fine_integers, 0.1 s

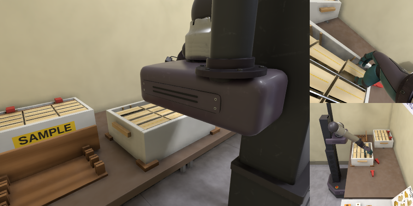R 408 -173 922, 3 0 -100, 100 0 3, 43, tips 15 18 125, 24 76 126, 6 76 126, -10 39 65, -22 39 58. Base. Camera -186 383 1145, 75 -59 -31, -63 -78 -5
40810,-17287,92182,22056,22063,331,4337,1536,1775,12460,2399,7584,12558,619,7641,12569,-959,3941,6486,-2175,3906,5824,0,0,0

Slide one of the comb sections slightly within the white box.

40778,-17406,92096,22047,22045,361,4344,1530,1791,12461,2409,7628,12493,616,7638,12567,-958,4037,6562,-2163,3929,5947,-9,2,-1
